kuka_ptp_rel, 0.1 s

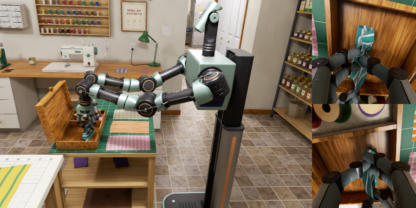R joints 61 -16 44 -2 -100 -159, 678 -51 946, 7 12 -99, -99 14 -5, 0, tips 0 2 143, 12 5 145, -12 13 146. L joints 60 -17 44 -3 -100 -160, 677 52 942, 7 -10 -99, 99 12 6, 0, tips 0 2 144, 12 -13 145, -12 -10 146. Torso joints 699. Base. Camera 398 1207 1582, -7 -92 -40, -100 6 3

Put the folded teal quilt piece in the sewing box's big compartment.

R: PTP_REL {A1 -0.14, A2 0.00, A3 -0.16, A4 -0.12, A5 0.72, A6 -0.09}
L: PTP_REL {A1 -0.36, A2 -0.06, A3 0.32, A4 -0.25, A5 0.63, A6 -0.12}
